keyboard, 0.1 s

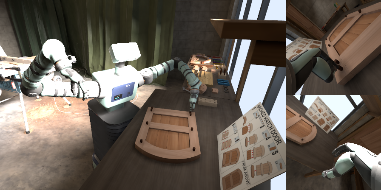R -258 296 614, 0 100 0, 84 0 -54, 59, tips 12 3 104, 18 75 105, 3 75 105. L 346 584 990, -3 99 -14, 20 15 97, 0, tips 17 -36 68, 15 -37 103, 5 -36 62. Base. Camera 641, 1 43 90, 100 -1 0

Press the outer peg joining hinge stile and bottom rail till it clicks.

R> x1 L> r6
